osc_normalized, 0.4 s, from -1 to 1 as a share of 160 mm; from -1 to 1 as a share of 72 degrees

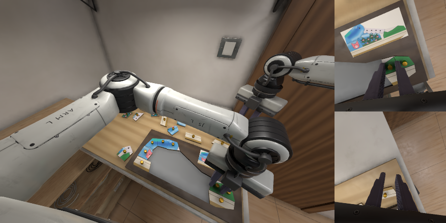R 535 -211 95, 0 0 -100, -69 -72 0, 24. L 298 -112 42, 0 0 -100, -40 -92 0, 24. Base. Camera 151 20 463, 72 18 -67, 24 -97 0

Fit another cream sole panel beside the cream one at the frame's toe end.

[0.000, 0.000, 0.000, 0.000, 0.000, 0.000, 0.62, 0.051, 0.073, 0.153, -0.001, -0.001, 0.007, 0.63, 0.000, 0.000, 0.000]
